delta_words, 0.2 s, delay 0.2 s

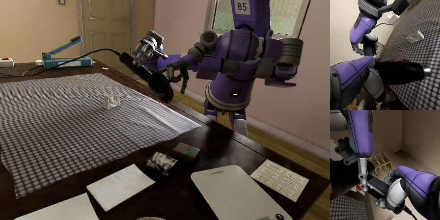R -86 189 783, -43 65 -63, 23 -59 -77, 44, tips 19 17 124, 23 78 126, 6 75 124, -10 43 55. L 54 263 795, -8 93 -37, 97 16 18, 70, tips 19 -7 124, 28 -147 92, 5 -35 72, -9 -33 67. Camera 430, 4 41 91, 100 -9 0

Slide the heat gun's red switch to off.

R left 1 up 3 away 1 tipaway 0 close 15t497542484i498481495m500487498r500500500 L right 13 up 20 away 23 cw 2 tipleft 4 close 2t500500500i498504505m500501500r500500499
